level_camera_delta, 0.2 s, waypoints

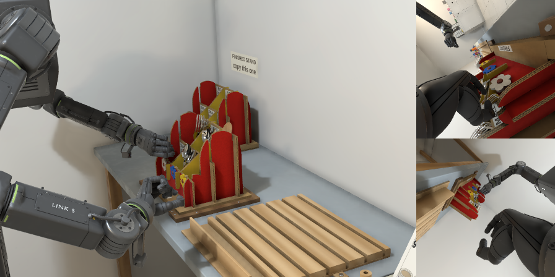R -85 463 1070, 88 1 47, -47 -12 88, 6, tips 14 26 90, 15 53 92, 5 36 62, -9 34 55, -18 33 50. L -125 520 1506, 96 27 12, -13 0 99, 6, tips 14 -26 90, 15 -53 92, 6 -37 62, -8 -34 55, -18 -32 50. Base. Camera 612, -2 31 95, 100 6 0

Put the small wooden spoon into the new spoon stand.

R500500500500500500501t500500500i500499500m500500500r500500500l500500500 L466482495500499500505t500506500i499494500m500500500r500500500l500500500 B500500500
